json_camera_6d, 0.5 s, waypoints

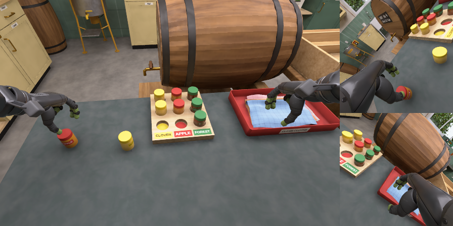R 317 1 491, 0 69 73, -14 -72 68, 52, tips 14 13 124, 24 79 125, 7 80 125, -10 41 66, -22 40 59. L -320 29 518, 0 68 73, -29 70 -65, 52, tips 14 -13 124, 24 -80 126, 6 -80 126, -10 -40 66, -21 -39 60. Base. Head -3 42. Camera 511, 0 -68 -73
{"right": {"position": [0.317, 0.001, 0.491], "rotation": [-0.990, 0.102, -0.101, -0.144, -0.721, 0.678], "gripper": 0.052, "thumb": [0.014, 0.013, 0.124], "index": [0.024, 0.079, 0.125], "middle": [0.007, 0.080, 0.125], "ring": [-0.010, 0.041, 0.066], "little": [-0.022, 0.040, 0.059]}, "left": {"position": [-0.320, 0.029, 0.518], "rotation": [0.958, 0.213, -0.192, -0.287, 0.701, -0.653], "gripper": 0.052, "thumb": [0.014, -0.013, 0.124], "index": [0.024, -0.080, 0.126], "middle": [0.006, -0.080, 0.126], "ring": [-0.010, -0.040, 0.066], "little": [-0.021, -0.039, 0.060]}, "base": [0.000, 0.000, 0.000], "head": [-0.052, 0.734]}

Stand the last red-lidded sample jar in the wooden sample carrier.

{"right": {"position": [0.317, 0.001, 0.491], "rotation": [-0.990, 0.102, -0.102, -0.144, -0.721, 0.678], "gripper": 0.052, "thumb": [0.015, 0.013, 0.124], "index": [0.024, 0.080, 0.125], "middle": [0.007, 0.080, 0.125], "ring": [-0.010, 0.041, 0.066], "little": [-0.021, 0.039, 0.059]}, "left": {"position": [-0.349, 0.041, 0.523], "rotation": [0.958, 0.213, -0.191, -0.286, 0.700, -0.655], "gripper": 0.051, "thumb": [0.014, -0.014, 0.124], "index": [0.024, -0.080, 0.126], "middle": [0.006, -0.080, 0.126], "ring": [-0.010, -0.041, 0.065], "little": [-0.021, -0.039, 0.059]}, "base": [0.000, 0.000, 0.000], "head": [-0.052, 0.734]}
